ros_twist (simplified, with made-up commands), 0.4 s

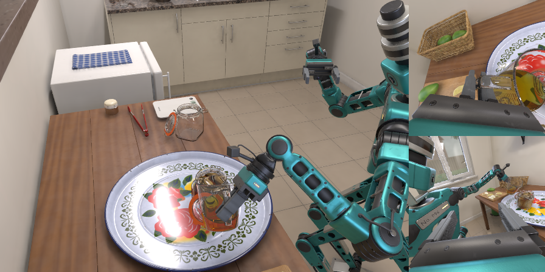R 322 -60 303, -35 93 -7, 94 35 -5, 94. L 395 619 206, 39 66 -64, 50 -74 -45, 13. Camera 153 1156 821, 40 -73 -55, -88 -47 -1

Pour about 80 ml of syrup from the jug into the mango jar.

right_twist: {linear: {x: 0.000, y: 0.000, z: 0.000}, angular: {x: 0.00, y: 0.00, z: 0.00}}
right_gripper: {position: 0.094}
left_twist: {linear: {x: 0.045, y: -0.037, z: 0.063}, angular: {x: 0.33, y: 0.22, z: 0.00}}
left_gripper: {position: 0.000}
